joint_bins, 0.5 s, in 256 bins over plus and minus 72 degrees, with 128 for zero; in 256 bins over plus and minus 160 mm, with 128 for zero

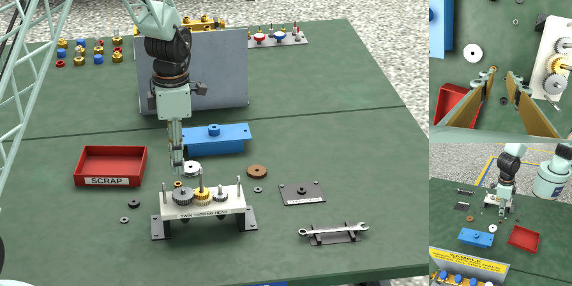R joints 73 39 113 -1 29 55, 235 -667 103, -2 2 -100, -81 59 2, 32. Torso joints 156. Base. Camera -879 233 1137, 60 -56 -57, -69 -72 -3

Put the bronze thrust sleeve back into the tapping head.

126 133 125 128 126 132 46 128 128 128 128
